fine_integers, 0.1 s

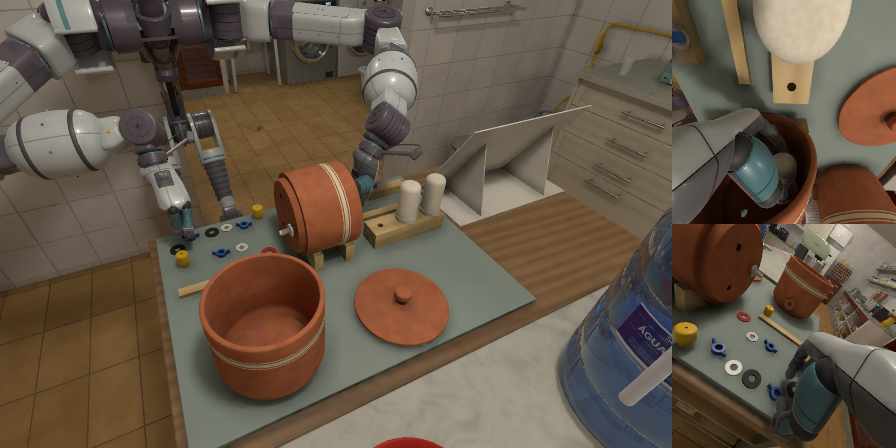R 586 -74 46, 1 0 -100, 100 5 1, 20, tips 24 30 133, 25 86 136, 9 55 92. L 776 249 122, 49 -86 -17, 30 -2 95, 42, tips 21 -27 153, 30 -88 154, 6 -90 154. Base. Camera 1372 -52 656, -68 35 -64, 44 90 2
58632,-7410,4577,21619,22670,118,1996,2428,2999,13346,2510,8616,13569,873,5453,9246,77605,24878,12161,16144,6595,1897,4152,2115,-2702,15311,2952,-8831,15404,590,-8957,15417,0,0,0

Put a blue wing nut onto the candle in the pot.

58633,-7310,4276,21626,22674,121,1987,2422,3010,13349,2504,8610,13573,874,5455,9258,77600,24834,12183,16130,6594,1889,2668,2280,-5596,14516,2843,-6926,14918,658,-7851,15051,-14,-5,0
